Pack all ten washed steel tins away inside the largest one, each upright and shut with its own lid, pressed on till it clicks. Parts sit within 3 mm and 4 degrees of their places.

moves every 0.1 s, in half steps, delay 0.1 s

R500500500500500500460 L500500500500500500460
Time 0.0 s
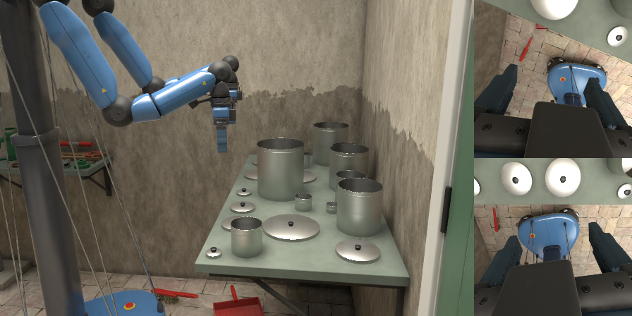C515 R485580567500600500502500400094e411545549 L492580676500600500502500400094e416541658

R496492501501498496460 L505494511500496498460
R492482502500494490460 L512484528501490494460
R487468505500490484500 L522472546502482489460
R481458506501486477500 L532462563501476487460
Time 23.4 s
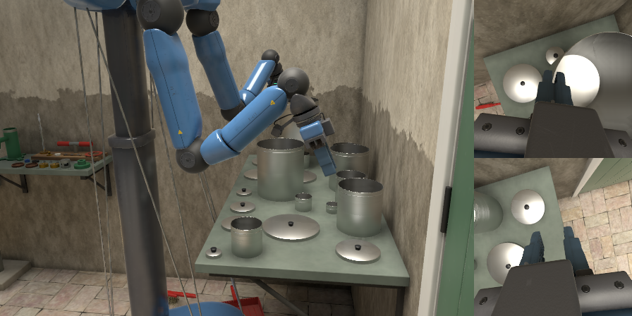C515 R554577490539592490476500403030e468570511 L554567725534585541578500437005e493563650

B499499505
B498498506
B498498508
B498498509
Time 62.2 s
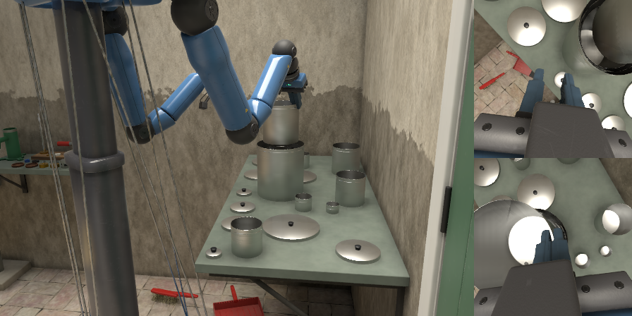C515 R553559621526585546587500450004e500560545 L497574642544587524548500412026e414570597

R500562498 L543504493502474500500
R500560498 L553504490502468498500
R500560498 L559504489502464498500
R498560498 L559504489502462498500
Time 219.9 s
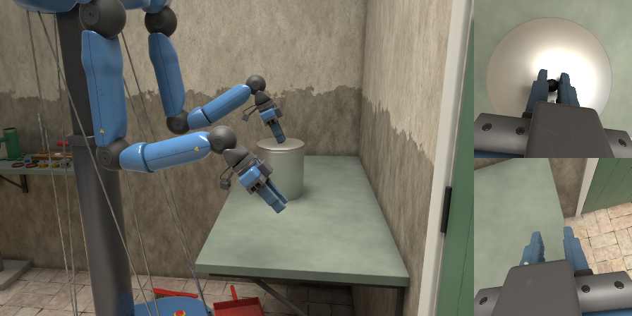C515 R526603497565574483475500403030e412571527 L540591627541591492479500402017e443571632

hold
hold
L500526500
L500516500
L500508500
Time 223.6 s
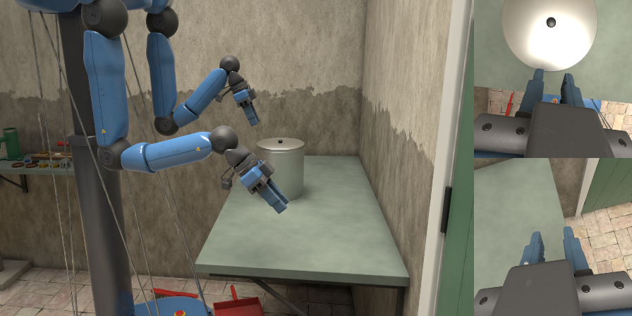C515 R527603497565574483475500403030e412571527 L515574628539592492479500402027e431571632

done
